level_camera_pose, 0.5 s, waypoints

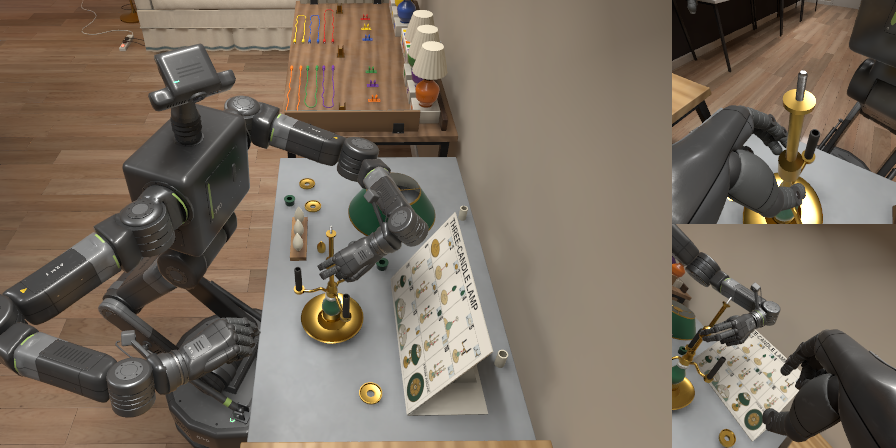R -174 857 581, 52 76 39, 61 -65 46, 28, tips 15 17 124, 15 76 126, 7 44 74, -10 41 66, -21 39 59. L -10 963 881, -43 79 44, 72 0 69, 42, tips 16 -18 125, 24 -75 125, 6 -76 125, -10 -41 62, -21 -39 56. Base. Camera 1197, 0 69 73, 100 0 0
R457714395552576539561435546028t500500500i500500500m500500500r500500500l500500500 L498741470457579544572500569042t500500500i500500500m500500500r500500500l500500500 B500500500

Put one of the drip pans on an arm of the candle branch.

R457714395552576539561435546027m500500499 L497698473456579543570500572057t499507500i500493500m500493500r500500504l500500502
